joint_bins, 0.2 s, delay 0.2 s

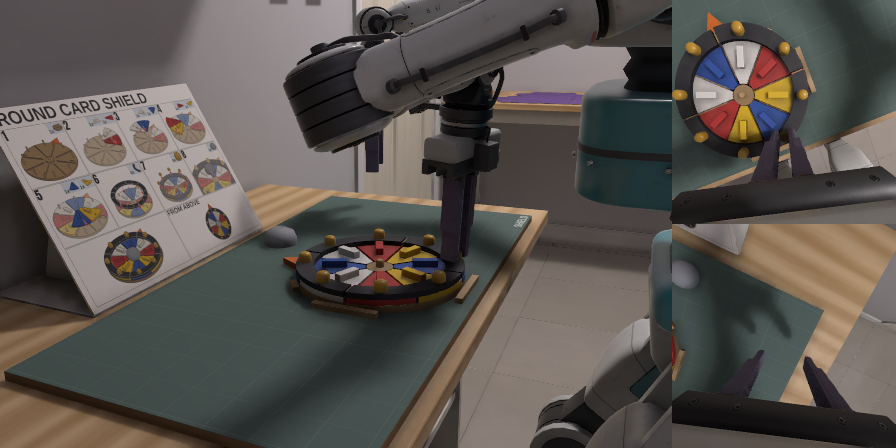R joints 94 43 -107 79 -84 78 19, 540 -291 104, -1 0 -100, 27 -96 0, 71. L joints 67 19 -90 123 -116 95 88, 291 22 55, 5 -2 -100, -25 -97 0, 16. Torso joints 309. Base. Camera 66 874 359, 42 -86 -29, -90 -43 -2

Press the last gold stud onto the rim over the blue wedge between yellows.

128 128 128 127 128 128 128 142 126 128 126 126 126 126 127 0 128 128 128 128
